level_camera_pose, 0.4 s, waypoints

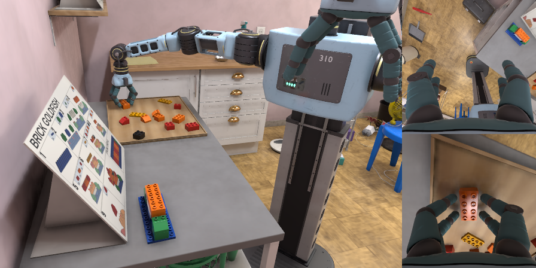R -327 481 1252, 0 100 0, 82 0 57, 39, tips 19 -28 131, 19 28 131, -19 27 131, -19 -27 131. L 197 105 400, 0 100 0, -80 0 60, 112, tips 19 66 131, 19 -66 131, -19 -66 131, -19 66 131. Base. Camera 511, 2 45 89, 100 -4 0
R418620563500600500582500557039t500500500i500500500m500500500r500500500 L549526350500600500420500560112t500500500i500500500m500500500r500500500 B500500500

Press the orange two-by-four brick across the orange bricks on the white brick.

R418620563500600500582500557037t500503500i500497500m500497500r500503500
